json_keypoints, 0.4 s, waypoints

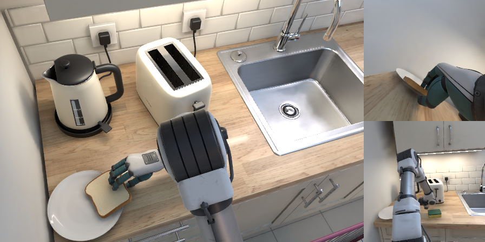R 442 -556 28, 68 4 -73, 73 4 68, 22, tips 15 29 124, 21 65 125, 4 66 125, -12 61 122. Camera 471 -159 877, -25 -53 -81, -94 33 8
{"arm": {"points": [360.7, -560.4, 115.4, 427.2, -556.6, 13.4, 457.6, -555.1, 41.8], "thumb": [15.3, 29.0, 124.3], "index": [21.1, 65.3, 125.4], "middle": [4.4, 65.9, 125.4], "ring": [-12.1, 61.4, 121.9]}}

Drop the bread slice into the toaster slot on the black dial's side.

{"arm": {"points": [359.4, -560.4, 117.5, 429.3, -556.4, 18.6, 452.9, -555.2, 40.7], "thumb": [15.4, 33.6, 124.3], "index": [21.1, 59.6, 125.5], "middle": [4.4, 61.5, 125.4], "ring": [-12.1, 56.5, 121.8]}}
